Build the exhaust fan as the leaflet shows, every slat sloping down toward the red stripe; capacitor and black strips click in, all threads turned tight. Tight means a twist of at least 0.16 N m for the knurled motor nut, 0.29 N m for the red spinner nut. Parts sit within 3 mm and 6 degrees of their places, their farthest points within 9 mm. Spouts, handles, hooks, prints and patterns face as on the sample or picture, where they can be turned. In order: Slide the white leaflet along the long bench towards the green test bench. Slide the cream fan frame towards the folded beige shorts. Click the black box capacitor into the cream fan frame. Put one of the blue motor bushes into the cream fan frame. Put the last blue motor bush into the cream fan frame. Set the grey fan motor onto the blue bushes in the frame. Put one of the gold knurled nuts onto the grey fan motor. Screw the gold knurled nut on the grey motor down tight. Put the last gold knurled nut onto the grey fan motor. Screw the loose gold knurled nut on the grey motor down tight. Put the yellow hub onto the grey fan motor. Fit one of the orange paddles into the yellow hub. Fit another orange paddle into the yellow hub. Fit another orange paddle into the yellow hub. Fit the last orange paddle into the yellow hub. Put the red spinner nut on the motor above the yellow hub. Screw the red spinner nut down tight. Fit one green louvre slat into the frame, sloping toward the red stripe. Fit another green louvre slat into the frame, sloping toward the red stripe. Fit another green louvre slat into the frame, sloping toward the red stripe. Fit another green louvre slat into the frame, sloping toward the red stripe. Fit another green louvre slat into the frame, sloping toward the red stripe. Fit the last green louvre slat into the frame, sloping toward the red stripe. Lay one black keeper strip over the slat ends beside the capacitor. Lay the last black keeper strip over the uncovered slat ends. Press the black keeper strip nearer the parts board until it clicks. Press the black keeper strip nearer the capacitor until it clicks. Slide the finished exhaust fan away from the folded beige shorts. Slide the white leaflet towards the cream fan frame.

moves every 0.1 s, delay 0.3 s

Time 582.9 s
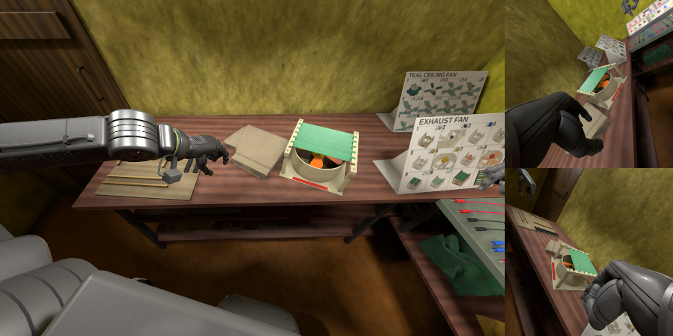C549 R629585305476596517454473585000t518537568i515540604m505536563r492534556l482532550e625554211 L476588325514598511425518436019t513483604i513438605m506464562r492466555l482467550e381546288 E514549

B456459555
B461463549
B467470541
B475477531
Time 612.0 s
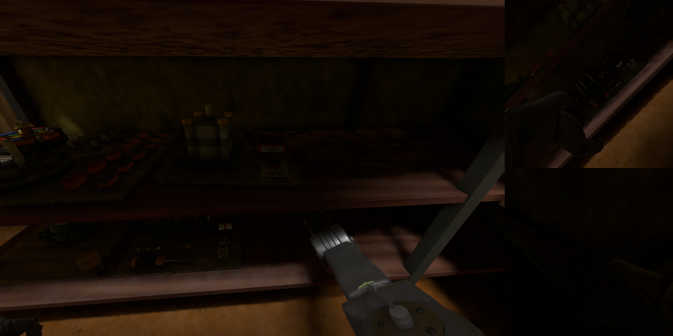C529 R548638425507599512544486589040t512513605i520565605m505566605r492534555l482532550e551603325 L412596274500598517499517402019t513483604i513438605m506464562r492466555l482467550e381554175 E466529

Rm500496500
R500499500t500505500i500495500m500496500
Ri500496500m500496500
Rt500503500i500496500m500496500
Rt500504500i500496500m500496500
Rt500504500i500496500m500496500
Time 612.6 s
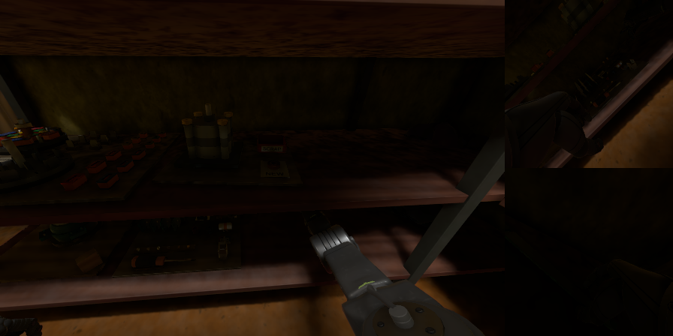C529 R548638425507599512544486589029t513519604i520560605m505561605r492534555l482532550e551603325 L412596274500598517499517402019t513483604i513438605m506464562r492466555l482467550e381554175 E466529

Rt500504500i500495500m500496500
Rt500504500i500495500m500496500
Rt500504500i500495500m500496500
Rt500504500i500495500m500496500
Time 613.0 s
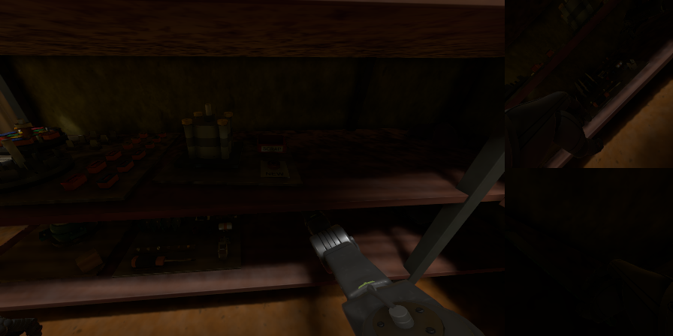C529 R548638425507599512544486589020t513523604i520555605m505556605r492534555l482532550e551603325 L412596274500598517499517402019t513483604i513438605m506464562r492466555l482467550e381554175 E466529

Rt500499500i500499500m500496500
Rt500504499i500498499m500499500
Rt501509498i499497499m500498499r500500499l500501499
Ri499497499r500500498l501501498
Ri499496499m500497499r500500497
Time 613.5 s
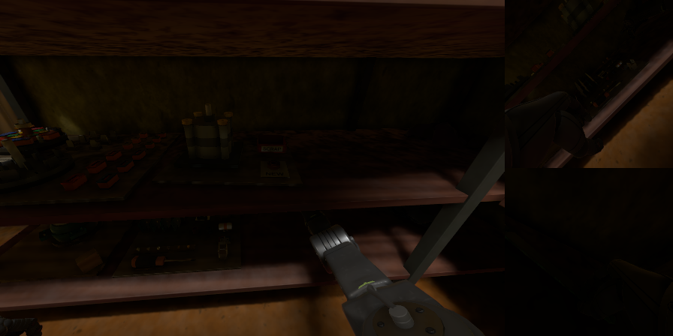C529 R548638425507599513544486589012t513525605i520549606m505551605r492534555l482532550e551603325 L412596274500598517499517402019t513483604i513438605m506464562r492466555l482467550e381554175 E466529

Rl500500498
Rt500508497i500495498m500496498r500500498l500500498
Rt500509497i499494498m500496498r500500498l500500498
Rt500504499i500497499m500498499r500500499l500500499
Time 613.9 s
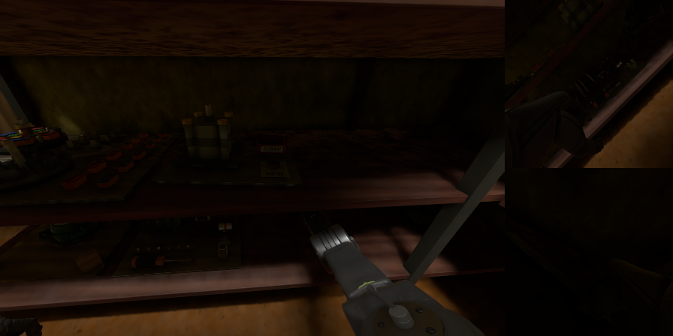C529 R548637425507599513544485589009t513528604i519549605m505551605r492534554l482533548e551603325 L412596274500598517499517402019t513483604i513438605m506464562r492466555l482467550e381554175 E466529

Rt500499500i499500500m500501500r500500501l500500501
Rt500498500i500501500m500502501
Rt500498500i500502500m500503501
Rt500498500i500503500m500503501
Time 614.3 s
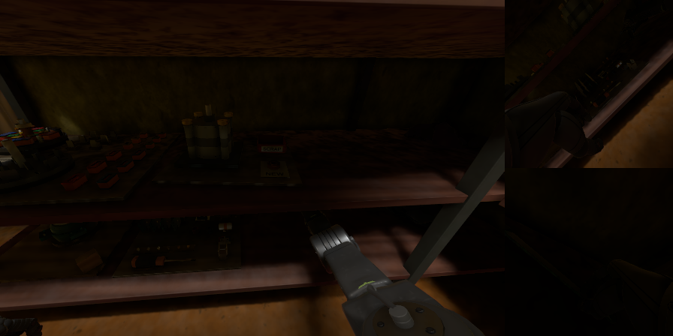C529 R548637426507599513544485589007t513529604i520548605m505550604r492534551l482533546e551603325 L412596274500598517499517402019t513483604i513438605m506464562r492466555l482467550e381554175 E466529

Rt500498500i500504500m500504500
R501499500499500501500t500493500i500512500m500509500r500500501l500500501
R501499501497500502500t500488500i500515500m500513500r500500502
R501499501495499503500t500489500i500512500l500500501
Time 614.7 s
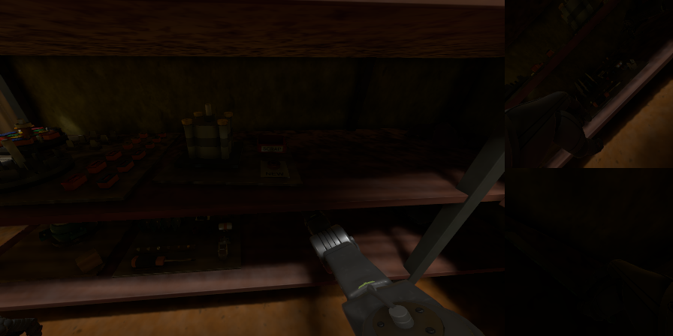C529 R548638425507599513544486589013t512525604i520550605m505552605r492534552l482533547e551603325 L412596274500598517499517402019t513483604i513438605m506464562r492466555l482467550e381554175 E466529

R501499502493498503500r500500502l500500501
R501499502492498504500l500500501
R501498502492498504500
R501498501494498503500l501499501
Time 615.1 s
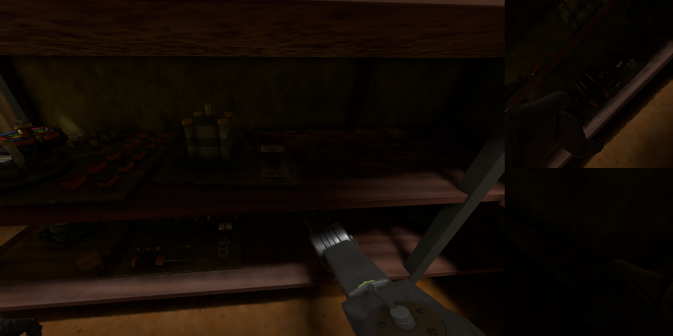C529 R548638425505599510544489589037t512515605i520565605m505565605r492533554l482533548e550602326 L412596274500598517499517402019t513483604i513438605m506464562r492466555l482467550e381554175 E466529

hold
R500499500
R500499500
hold
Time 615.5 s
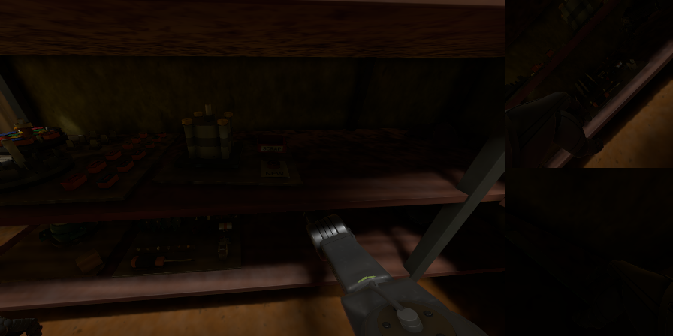C529 R549638426501600502543498590042t512512604i520566605m505566605r492533555l482533549e548597329 L412596274500598517499517402019t513483604i513438605m506464562r492466555l482467550e381554175 E466529

hold
R501500502500499500500t500503500i500498500m500498500
R502500503500498500500i500499500m500499500
R502501504t501508499i500497500m500497500r500501499l500501499
R502501503500498500500t501500500i501500500m500500501r500501500l500500501
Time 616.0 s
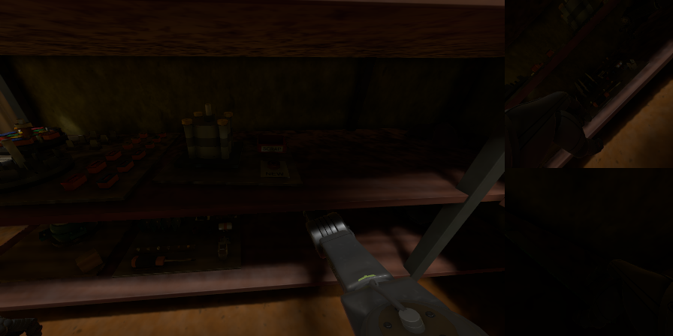C529 R549638426501600500542500591042t512512604i520566605m505566605r492533555l482532550e548596329 L412596274500598517499517402019t513483604i513438605m506464562r492466555l482467550e381554175 E466529

R501501502t500504500i500497500m500497500l500501500
R500501501t500499500i500498500m500498500r500500501l500500501
Rt500504500m500497499
Rt500498500m500499500
